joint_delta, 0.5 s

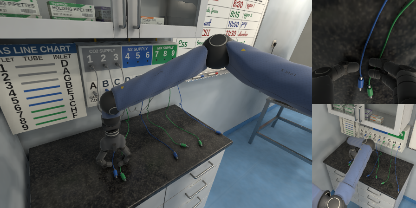R joints 104 5 -128 76 -57 26 -85, 865 49 5, -6 3 -100, -38 -93 0, 22, tips 0 -23 159, 15 21 160, -15 22 160. Torso joints 684. Base. Camera 367 320 644, 60 -64 -47, -70 -71 7

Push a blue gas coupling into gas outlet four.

R506501501528507490523501t500500499i500501500m500500500 T499 B500500500
